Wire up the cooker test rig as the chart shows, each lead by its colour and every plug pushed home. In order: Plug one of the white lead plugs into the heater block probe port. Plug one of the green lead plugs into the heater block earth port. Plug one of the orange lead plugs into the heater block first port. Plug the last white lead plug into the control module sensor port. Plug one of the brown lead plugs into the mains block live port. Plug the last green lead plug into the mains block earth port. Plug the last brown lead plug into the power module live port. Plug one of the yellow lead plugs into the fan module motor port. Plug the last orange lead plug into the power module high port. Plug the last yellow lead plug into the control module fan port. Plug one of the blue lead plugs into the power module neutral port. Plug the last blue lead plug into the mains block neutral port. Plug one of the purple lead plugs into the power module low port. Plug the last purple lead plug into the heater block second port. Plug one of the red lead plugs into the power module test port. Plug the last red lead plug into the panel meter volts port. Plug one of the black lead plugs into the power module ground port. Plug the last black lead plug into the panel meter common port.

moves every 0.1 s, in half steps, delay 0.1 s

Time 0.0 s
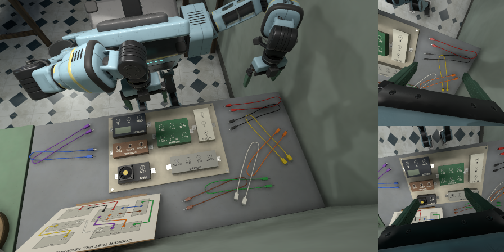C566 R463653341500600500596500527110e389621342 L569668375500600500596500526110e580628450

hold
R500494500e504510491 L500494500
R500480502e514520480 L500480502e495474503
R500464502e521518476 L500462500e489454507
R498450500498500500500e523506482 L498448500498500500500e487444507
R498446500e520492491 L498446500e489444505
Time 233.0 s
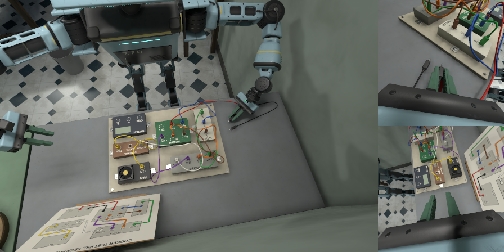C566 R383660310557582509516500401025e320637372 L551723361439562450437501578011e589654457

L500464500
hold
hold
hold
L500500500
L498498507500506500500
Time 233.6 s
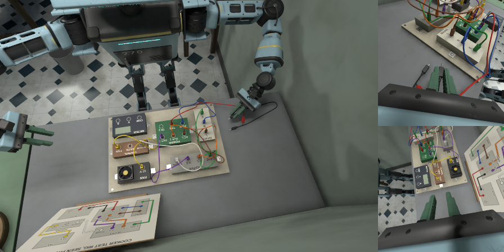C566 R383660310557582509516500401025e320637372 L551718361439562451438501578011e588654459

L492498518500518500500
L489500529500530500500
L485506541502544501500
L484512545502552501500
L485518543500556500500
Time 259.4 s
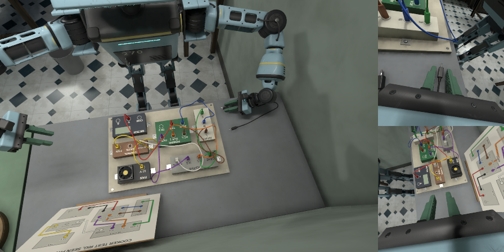C566 R383660310557582509516500401025e320637372 L545730379421561506507500600025e589655442

hold
hold
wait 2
L500500500500500500475
hold
hold
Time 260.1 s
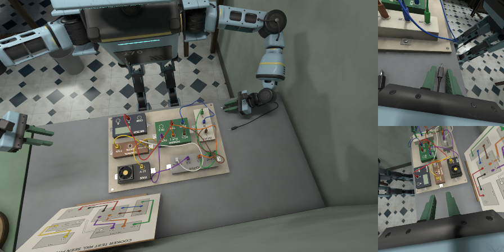C566 R383660310557582509516500401025e320637372 L545730379421562506507500600013e589655442

hold
hold
hold
L500496500
L500482500
L500466500
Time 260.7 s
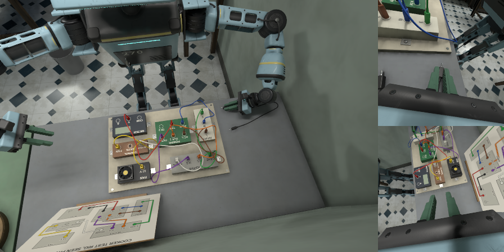C566 R383660310557582509516500401025e320637372 L545728379422562506507500600011e589655442

L500450500
L500446500
L500464500
hold
hold
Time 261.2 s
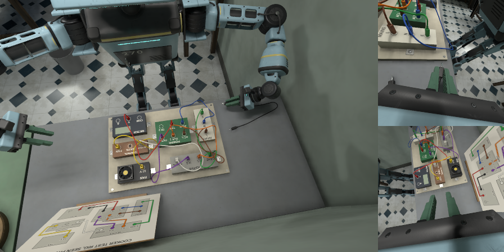C566 R383660310557582509516500401025e320637372 L545718379422562506507500600011e589654447

hold
L487474497498506490500
L474446494497514480500
L462428488495522470500
L454424486494526465500
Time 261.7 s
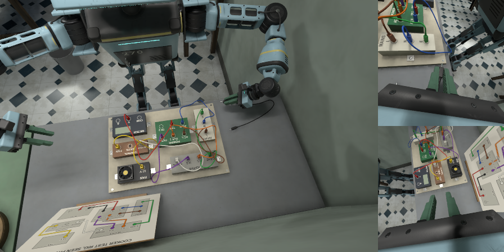C566 R383660310557582509516500401025e320637372 L540709378431572511517500599011e589652446

L444428482490528459500
Re500500502 L435440478488530458500e491456428
L426460474486532458500
L421476471482532459500
L419490470478530460500
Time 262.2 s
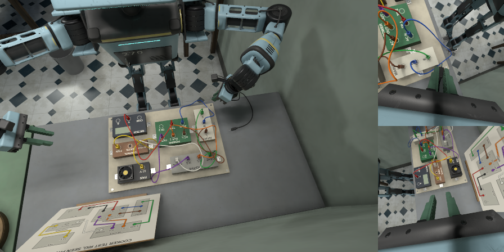C566 R383660310557582509516500401025e320637372 L523695373468594515544500590011e586641426

L419498470476530460500
L416500469475530463500
L416500469473532465500e423446393
L416498467471532466500e410444398
L415498465467530467500e399448405
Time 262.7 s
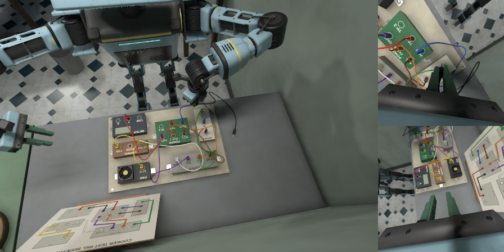C566 R383660310557582509516500401025e320637372 L501695364505600496568500574011e567627397

L411498464466530469500e386456412
L407496463464532471500e377460423
L402498462465532473500e369468433
L402500462464530478500e368478445
L408518466465526482500e370498453
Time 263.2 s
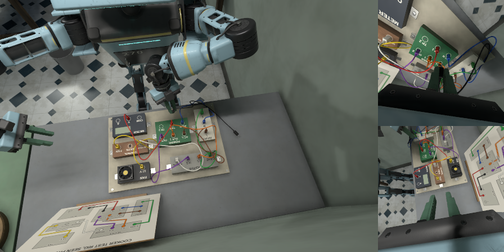C566 R383660310557582509516500401025e320637372 L476695354524588460586500552011e533617377

L421538471470524485500e386514461
L453560483481516490500
L486572493491506496500
L502564500
L504544499
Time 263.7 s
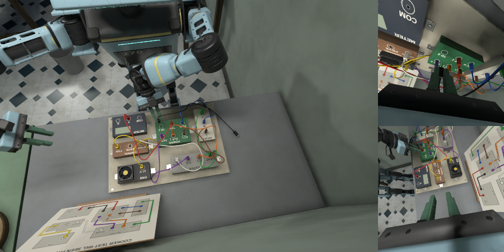C566 R383660310557582509516500401025e320637372 L465710350525579444591500542011e515626369

L500522500
hold
hold
L502500500
hold
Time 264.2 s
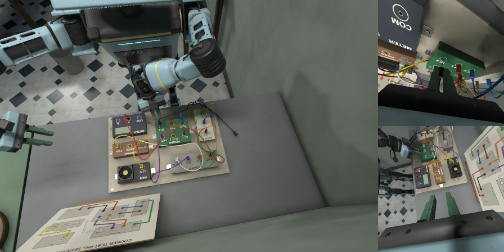C566 R383660310557582509516500401025e320637372 L465712350525579444591500542011e514628368

hold
L500502500
L500506500
L502508500502500500500
L502510500e498502499
L502510500e496500499
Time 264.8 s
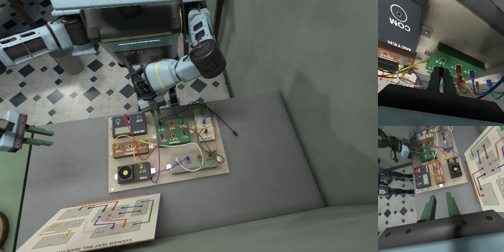C566 R383660310557582509516500401025e320636372 L465714350526579445591500542011e514628368

L500510500
L500510502
L500508500
L500508500
L500510500
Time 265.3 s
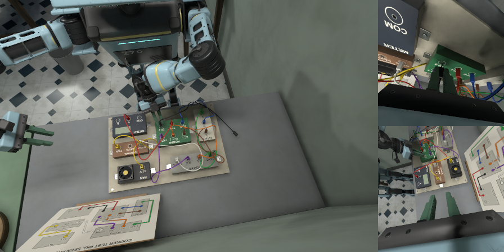C566 R383660310557582509516500401025e320636372 L465716350526579445591500542011e514630368

L500510500
L500512500
L500514500
L500514500
L500516500
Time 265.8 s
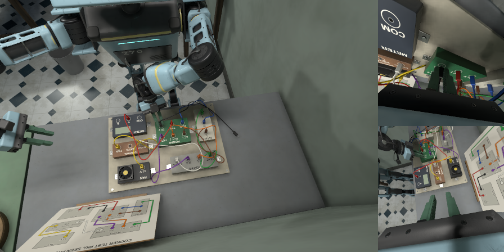C566 R383660310557582509516500401025e320636372 L465718350526579444591500542011e513631367

L500518500
L500520500
L500518500
L500520500
L500524500
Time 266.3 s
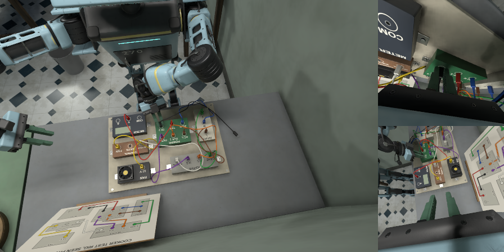C566 R383660310557582509516500401025e320636372 L465719350526578443591500542011e512633367

L500502498502500501500
hold
hold
hold
hold
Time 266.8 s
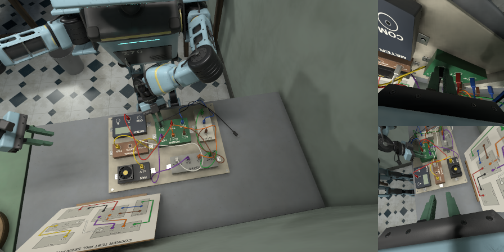C566 R383660310557582509516500401025e320636372 L465719350526579444591500542011e513633367

hold
L500500500
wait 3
L500500498500500500514
hold
hold
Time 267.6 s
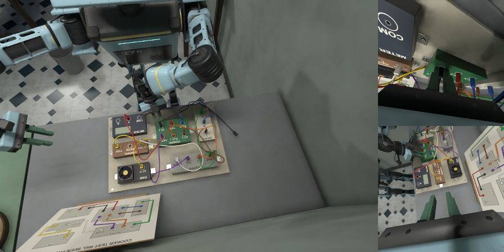C566 R383660310557582509516500401025e320636372 L465719350526579444591500542024e513633367

hold
L499498504
L495486514502502501500
L489468523
L483444539502500500500
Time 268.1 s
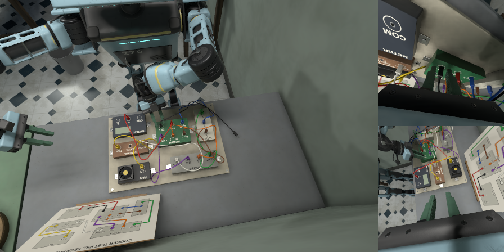C566 R383660310557582509516500401025e320636372 L464716352525579444591501541025e513631367

L476428553502500500500e482452512
L472420556505508497500
L481424550513516493500
L505438528522528489500
L532456503531538484500
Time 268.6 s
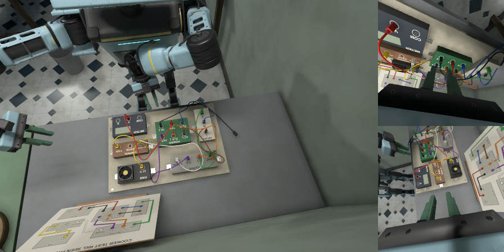C566 R383660310557582509516500401025e320636372 L460697365522583449595493530025e514618372

L551474488533542482500
L559486482533542482500
L561492481533542482500
L559494482533542482500
L558496484533544482500e559504523
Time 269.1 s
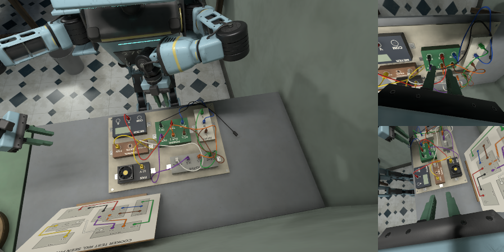C566 R383660310557582509516500401025e320636372 L475692361520593468596475486025e537618378

L557494482533544482500
L557494482533544482500
L558494484533542482500
L560492484533542482500
L560492484533544482500
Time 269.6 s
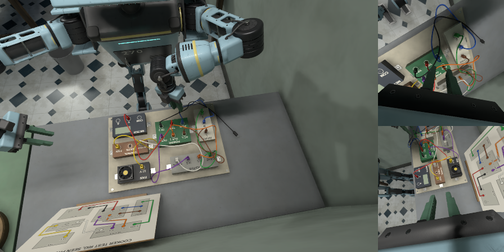C566 R383660310557582509516500401025e320636373 L490690356526596488577472442025e548620383

L562492483533544482500
L561490481533544482500
L563490481531542482500
L565490480531542482500e508498506
L567490480531542482500
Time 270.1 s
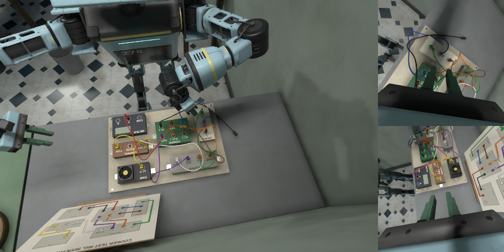C566 R383660310557582509516500401025e320636373 L507688351539592503543485411025e552622385

L567488478529538483500
L561488479525532486500e502486508
L552490484520526489500e496476509
L529494491511516493500e498484507
hold
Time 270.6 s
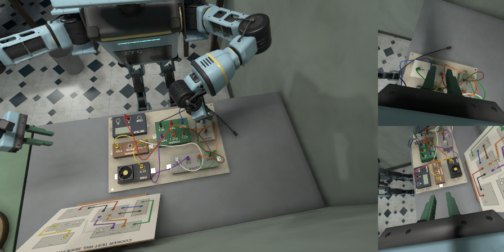C566 R383660310557582509516500401025e320636372 L521686347550586509517501401025e553619387

L500498498
hold
L502502500500502500521
L515514501499516496500
L527526502500532492500
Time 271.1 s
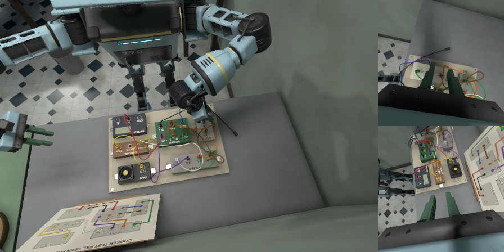C566 R383660310557582509516500401025e320636372 L522687346552585507511501401046e553619387

L535534500500544490500
L534536498499550488500
L533534498499552486500e525506519
L530534497497552486500e528506522
L528534495495552489500e531510526
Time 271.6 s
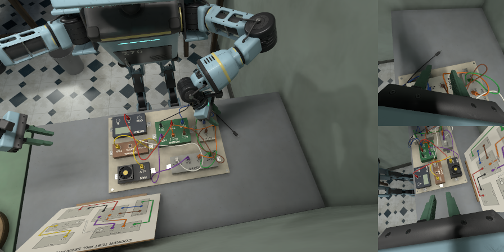C566 R383660310557582509516500401025e320636372 L531696346558579480467501406046e560622392

L524538496495552489500e542530529
L520540497493552489500e551554533
L516544496493550489500e554568536
L509548494492544492500e545564534
L503554497494536493500e533560525
